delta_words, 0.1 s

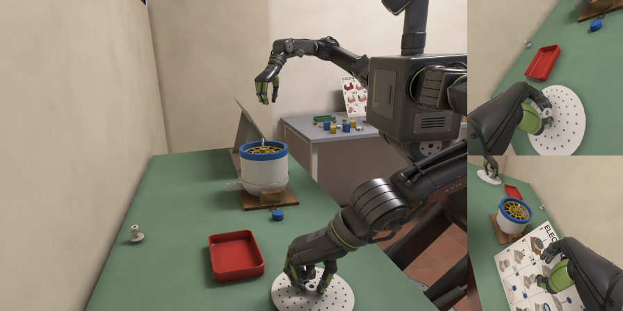R 128 185 1246, 0 100 -1, -74 -1 -67, 32, tips 15 23 124, 23 70 125, 6 70 125, -10 40 66, -22 39 59. L 117 429 495, -1 100 0, 89 1 -46, 15, tips 14 -29 124, 24 -58 126, 6 -60 125, -10 -42 56, -22 -41 51. Base. Camera 457, -2 31 95, 100 7 0

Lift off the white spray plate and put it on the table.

R left 1 tipaway 0 open 1t500500500i500500500m500500500r500500500l500500499 L right 1 down 2 tipaway 0 open 2t500502500i500498500m500498500r500500500l501501501 B500500500
